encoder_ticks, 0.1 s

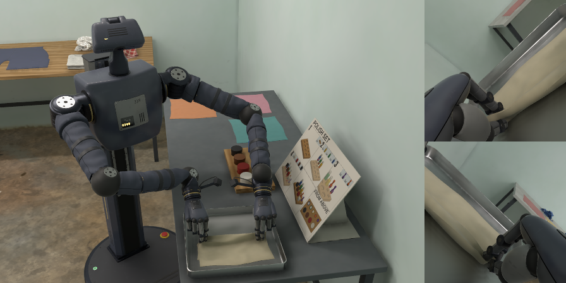R joints 70 4 -106 89 19 -100 114, 551 11 28, 30 -17 -94, 88 -32 34, 0, tips 11 39 123, 25 45 124, 6 53 124, -10 43 56, -22 42 51. L joints 59 45 -79 80 71 -18 -5, 662 177 29, 30 -17 -94, -73 60 -34, 0, tips 17 -34 124, 24 -48 125, 8 -47 126, -10 -43 56, -22 -42 51. Torso joints 667. Base. Camera 1489 -616 1070, -70 50 -50, 59 81 -1
2850,2097,842,3063,2263,912,3342,0,11,39,123,25,45,124,6,53,124,-10,43,56,-22,42,51,2720,2556,1146,2959,2861,1838,1989,0,17,-34,124,24,-48,125,8,-47,126,-10,-43,56,-22,-42,51,667,0,0,2048

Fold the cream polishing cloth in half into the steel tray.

2847,2094,842,3065,2262,906,3343,0,17,58,116,20,37,120,5,46,121,-11,43,56,-22,41,51,2720,2559,1147,2962,2860,1838,1990,0,18,-57,116,20,-38,121,4,-37,120,-10,-43,56,-21,-41,51,667,0,0,2048
